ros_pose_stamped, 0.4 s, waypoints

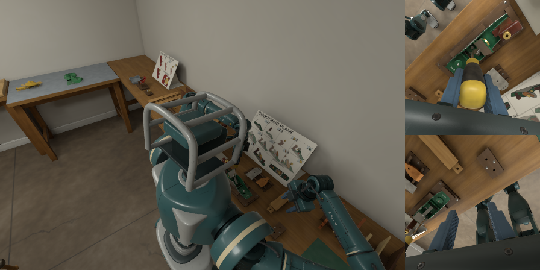R 371 -169 1084, -2 28 -96, -46 -86 -24, 46. L 373 139 1083, 1 0 -100, 81 58 1, 29. Base. Camera -167 -328 1826, 43 63 -65, 83 -56 0
right_pose: {position: {x: 0.3713, y: -0.1693, z: 1.0840}, orientation: {x: -0.962, y: 0.233, z: 0.044, w: 0.135}}
right_gripper: {position: 0.0458}
left_pose: {position: {x: 0.3727, y: 0.1394, z: 1.0826}, orientation: {x: 0.457, y: 0.889, z: 0.002, w: 0.002}}
left_gripper: {position: 0.0289}
base: {forward: 0.0000, left: 0.0000, turn_left: 0.000}

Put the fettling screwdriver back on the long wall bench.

right_pose: {position: {x: 0.3726, y: -0.0721, z: 1.1018}, orientation: {x: -0.846, y: 0.451, z: 0.144, w: 0.247}}
left_pose: {position: {x: 0.3737, y: 0.1383, z: 1.1439}, orientation: {x: 0.409, y: 0.912, z: -0.004, w: 0.003}}
left_gripper: {position: 0.0013}
base: {forward: -0.0001, left: 0.0000, turn_left: 0.000}
